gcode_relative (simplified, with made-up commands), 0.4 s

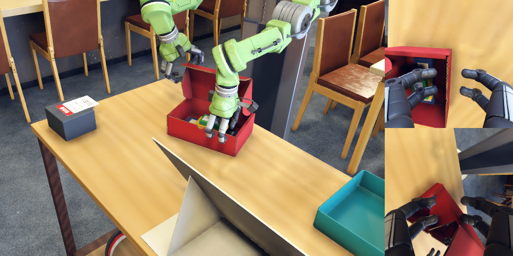R 457 -114 177, -42 18 -89, -75 48 45, 41, tips 19 -29 131, 18 28 131, -18 29 131, -18 -28 130. L 568 72 79, -14 -5 -99, 99 4 -14, 41, tips 19 29 131, 18 -28 131, -18 -28 130, -18 29 131. Base. Camera 1378 396 672, -74 -38 -56, -48 87 4

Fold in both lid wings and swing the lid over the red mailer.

T1 G91 G1 X1.2 Y-0.5 Z0.1 A0.0 B0.0 C0.5 S41.2
T1 M100 (middle) 0.0 -0.5 -1.1
T2 G91 G1 X49.2 Y32.5 Z38.9 A-0.2 B-6.7 C25.9 S41.2
